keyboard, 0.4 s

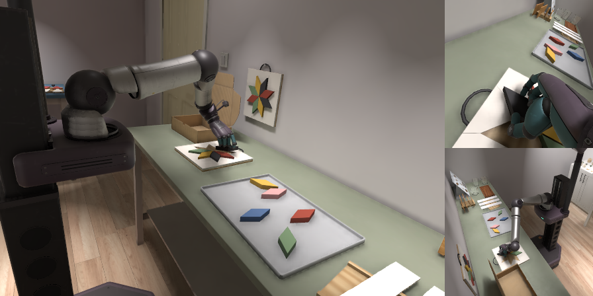R 60 428 1154, 23 96 15, 61 -2 -79, 23, tips 17 21 107, 17 72 108, 6 45 63, -10 43 56, -22 42 51. Base. Camera 465, 3 35 94, 100 -8 0

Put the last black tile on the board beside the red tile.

> a1 f4 s1 e1 x15 thumb 0 -5 1 index 0 4 2
